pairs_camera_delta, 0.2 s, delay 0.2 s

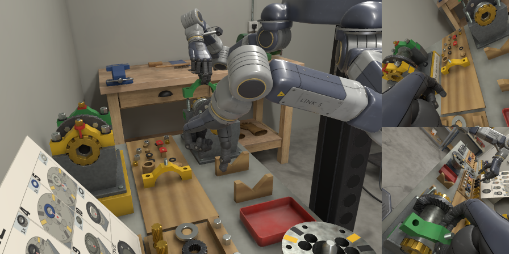R 46 -175 1114, -3 93 37, 29 36 -88, 22, tips 15 28 124, 23 65 126, 6 65 125, -10 43 56, -22 41 51. L 45 69 644, 4 92 39, 60 29 -75, 36, tips 15 -12 124, 15 -82 125, 6 -44 74, -10 -40 66, -21 -39 60. Base. Camera 505, -5 -92 -39

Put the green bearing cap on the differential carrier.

R: position x=+1 y=+9 z=+3 rotation rx=+0.1 ry=-0.2 rz=+0.5 grip=-15 thumb thumb_x=+3 thumb_y=+31 thumb_z=-13 index index_x=-2 index_y=-18 index_z=-7 middle middle_x=-1 middle_y=-15 middle_z=-7 ring ring_x=+0 ring_y=+0 ring_z=+0 little little_x=+1 little_y=-1 little_z=+1 | L: position x=+0 y=+0 z=+0 grip=+1 thumb thumb_x=+0 thumb_y=+0 thumb_z=+0 index index_x=+0 index_y=+0 index_z=+0 middle middle_x=+0 middle_y=+0 middle_z=+0 little little_x=+1 little_y=+0 little_z=+0 | base forward=+0 left=+0 turn_left=+0.0
